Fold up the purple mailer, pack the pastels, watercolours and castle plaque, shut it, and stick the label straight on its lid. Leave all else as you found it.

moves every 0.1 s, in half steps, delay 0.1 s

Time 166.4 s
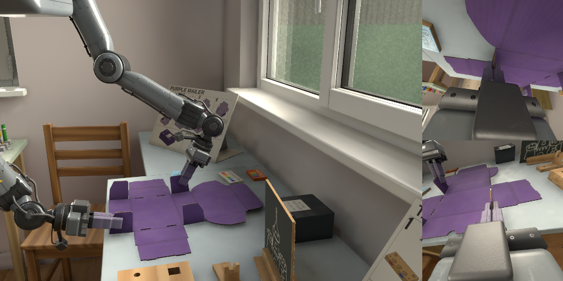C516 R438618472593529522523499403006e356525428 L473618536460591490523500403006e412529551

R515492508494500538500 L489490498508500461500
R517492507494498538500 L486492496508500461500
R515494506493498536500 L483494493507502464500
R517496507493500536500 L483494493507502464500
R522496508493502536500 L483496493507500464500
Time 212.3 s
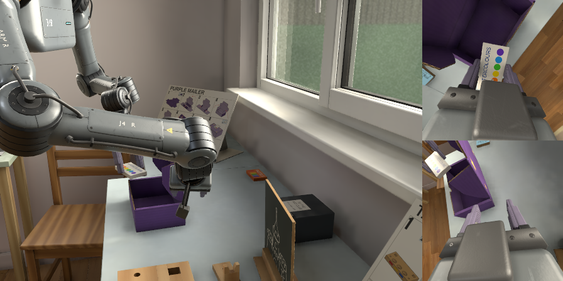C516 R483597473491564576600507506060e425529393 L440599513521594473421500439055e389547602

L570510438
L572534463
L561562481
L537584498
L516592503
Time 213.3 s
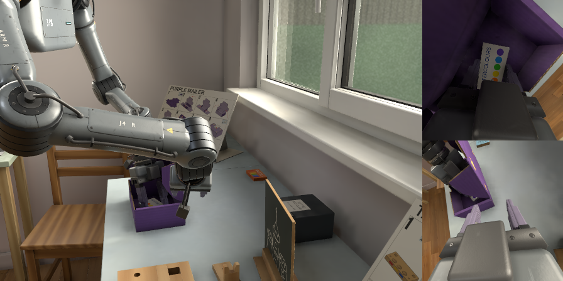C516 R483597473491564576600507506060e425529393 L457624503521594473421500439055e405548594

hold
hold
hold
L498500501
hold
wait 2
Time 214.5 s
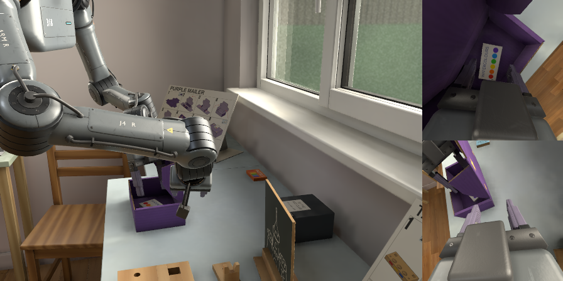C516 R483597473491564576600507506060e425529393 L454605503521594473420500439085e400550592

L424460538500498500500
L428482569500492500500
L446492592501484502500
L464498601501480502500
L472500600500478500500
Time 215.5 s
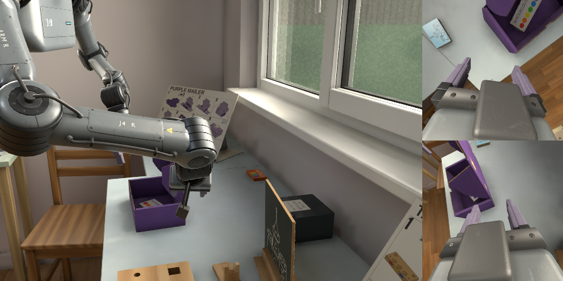C516 R483597473491564576600507506060e425529393 L436600550528594481445500417094e383519635

L592508536500478500500
L606508519500476500500
L607508517500476500500
L604508520500476500500e552540461
L604506520502476499500e556536460
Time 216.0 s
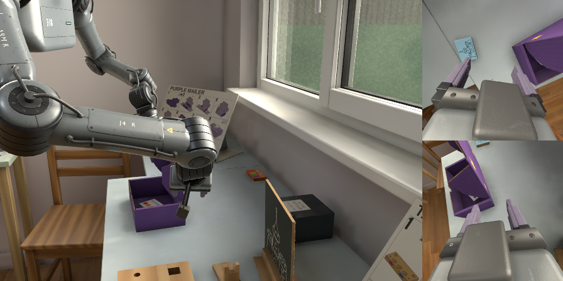C516 R483597473491564576600507506060e425529393 L463602557532594487465499407094e394527628

L606506519502476499500
L605508517500476500500
L605508517500476500500
L606508519500476500500
L606506519500476500500
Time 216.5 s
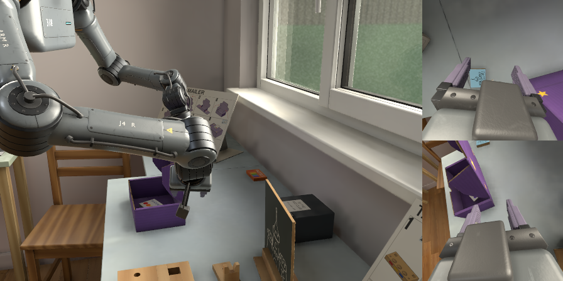C516 R483597473491564576600507506060e425529393 L492605563534594495487499401094e409535616

L605506517500476500500
L606506519502476499500
L606508519502476499500
L604508520500478500500
L603510518500478500500e577476453
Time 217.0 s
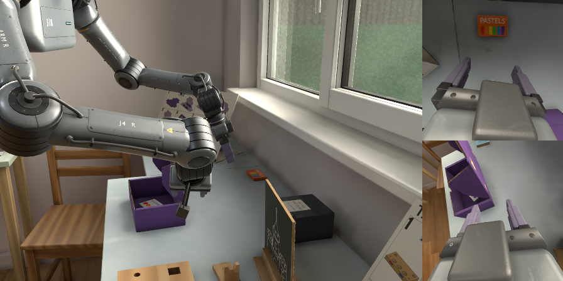C516 R483597473491564576600507506060e425529393 L521607568533594503509499400094e429535602

L592524517501476497500e573474452
L575536515501478497500
L541528509502486499500
hold
L499502503
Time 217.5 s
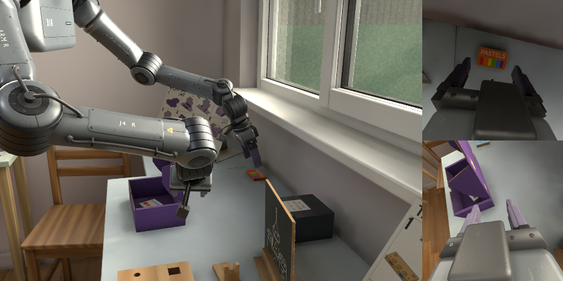C516 R483597473491564576600507506060e425529393 L538612571533594508524500403094e442530592

hold
hold
hold
L513530500
L523556499498498501500
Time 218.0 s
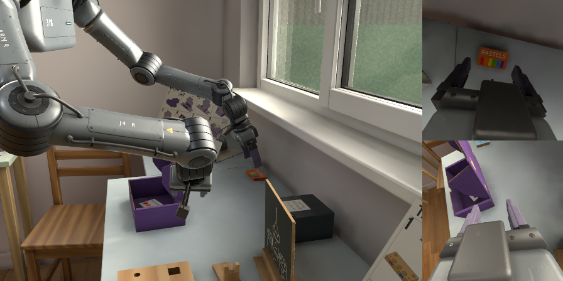C516 R483597474491564576600507506060e425529393 L538615572533594509524500403094e443530591

L520548497
L513532500
L508526506
L508524504
L506514500
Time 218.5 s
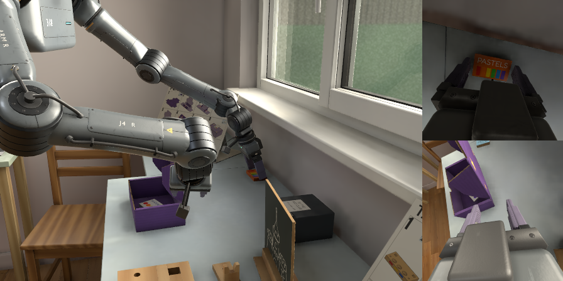C516 R483597473491564576600507506060e425529393 L542625572533594508525500403094e450527581

hold
hold
L498500501502500499497
hold
hold
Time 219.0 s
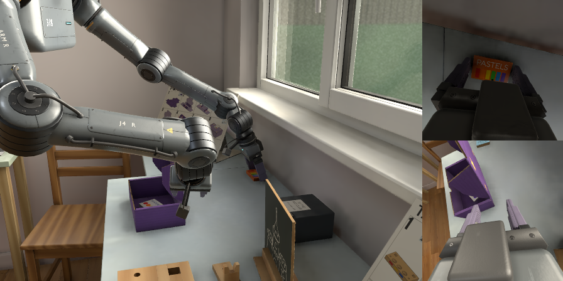C516 R483597473491564576600507506060e425529393 L542625572533594509525500403093e450527580

hold
L501500502500500500497
hold
L500500500500500500497
hold
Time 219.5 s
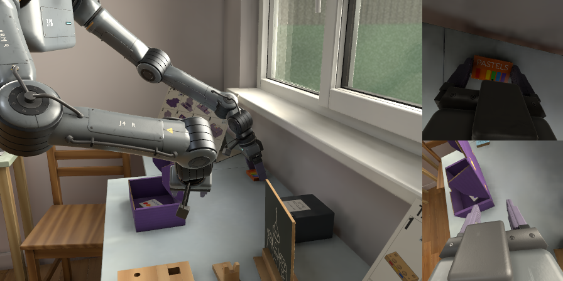C516 R483597473491564576600507506060e425529393 L542625572533594509525500403085e450527580

L499500498500500500497
hold
L500500500
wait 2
L493476498
L482452496
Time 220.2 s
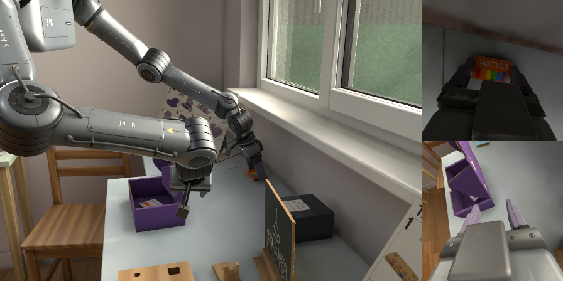C516 R483597473491564576600507506060e425529393 L542625572533594509525500403084e448528582

L461436496498500501500e453520575
L444434491e448518570
L460454493500500500500
L484484495
hold
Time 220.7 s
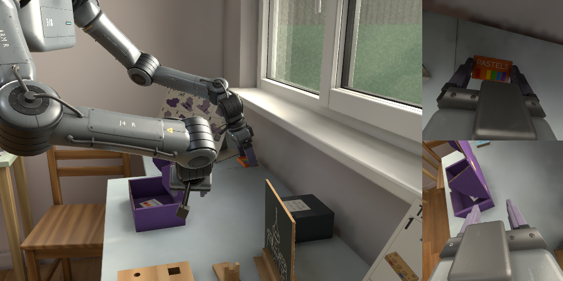C516 R483597473491564576600507506060e425529393 L532611570533594508525500403084e438532596

hold
L461482492
L419468485
L397476484
L395486483
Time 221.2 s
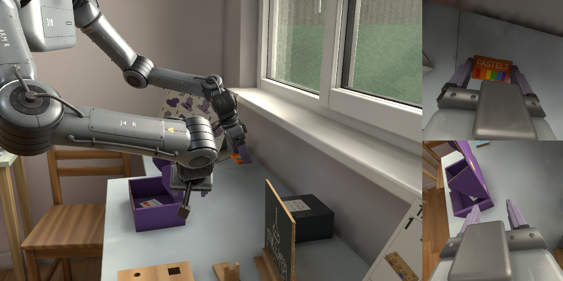C516 R483597473491564576600507506060e425529393 L521607567533594508525500403084e427537601

L397490482e428520531
L397494482
L395494483
L395494483
L397494482
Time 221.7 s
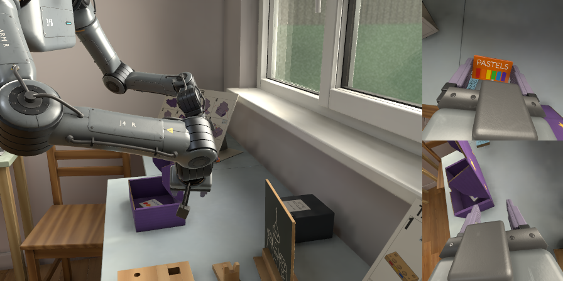C516 R483597473491564576600507506060e425529393 L493604562533594508525500403084e407541608

L397494482
L397494482e440492529
L397496482
L399494483
L399494481
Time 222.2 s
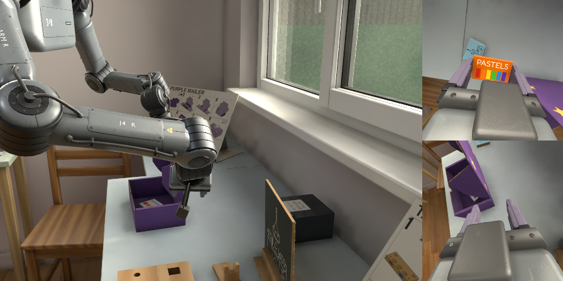C516 R483597473491564576600507506060e425529393 L464602557533594508525500403084e390538616

L403494482
L410494482
L414494476
L415494467
L432496449
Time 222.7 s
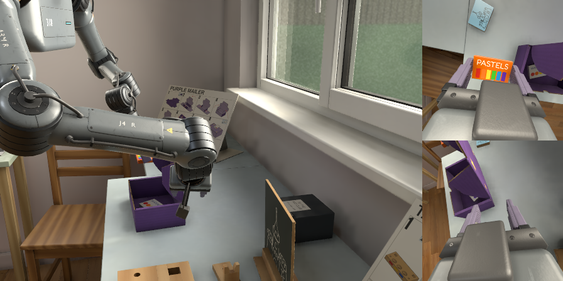C516 R483597473491564576600507506060e425529393 L439600551533594509525500403084e401526629

L461498422e512554443
L490500400e483580417
L511500395e483580405
L525500399e494568401
L531498399e508556398
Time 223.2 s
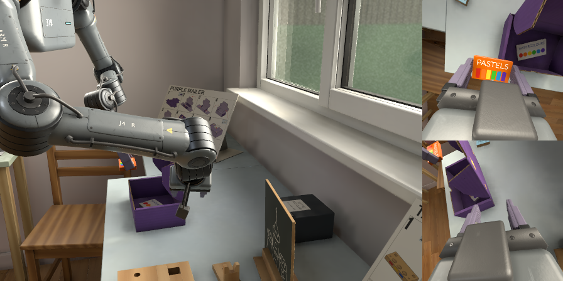C516 R483597473491564576600507506060e425529393 L434599531533594508525500403084e401539613

L541500404e516542402
L559502417e523530410
L573512440e529518429
L583530464e537506452
L568556483e549494475
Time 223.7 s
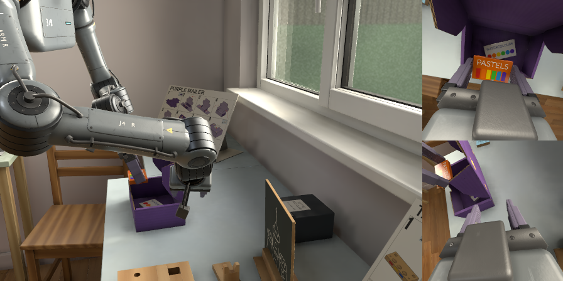C516 R483597473491564576600507506060e425529393 L450602506533594509525500403084e408550586

L539582495
L515584501
L504562505
L499536503
L498518501
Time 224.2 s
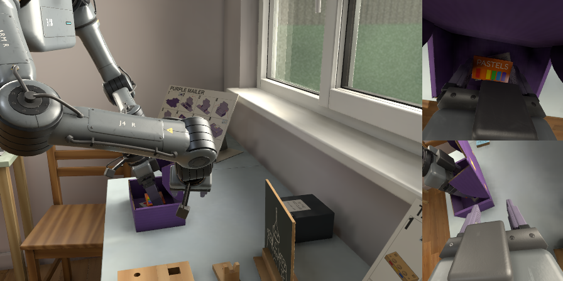C516 R483597473491564576600507506060e425529393 L458620505533594509525500403084e418547584

L500508500500500500510
hold
hold
hold
hold
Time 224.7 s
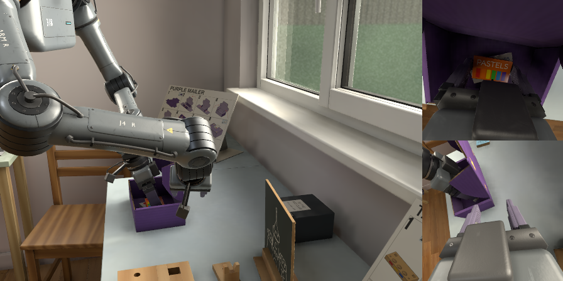C516 R483597473491564576600507506060e425529393 L458621505533594509525500403094e419547584

hold
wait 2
L498462501
L496424499500500500497
L482412502
L462420506
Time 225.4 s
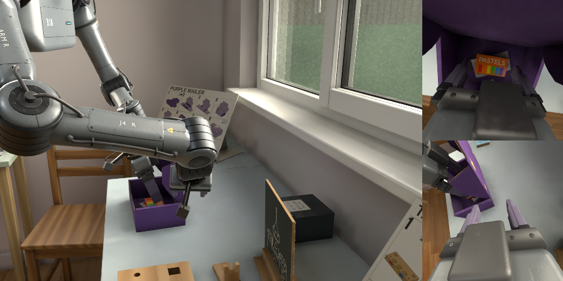C516 R483597473491564576600507506060e425529393 L456608505533594508525500403094e412549585

L437444521500502500500
L424470538500504500497
L433486563502506499500e473482570
L450494584502506499497e476472586
L464500594500508500500
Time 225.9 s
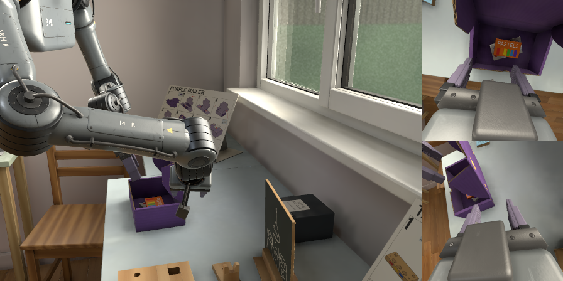C516 R483597473491564576600507506060e425529393 L439600518534594507521500402085e402546601

L474502597500508500497
L478500598500508500500
L481500595501508502497
L491502581501506502500
L503506565500506500497
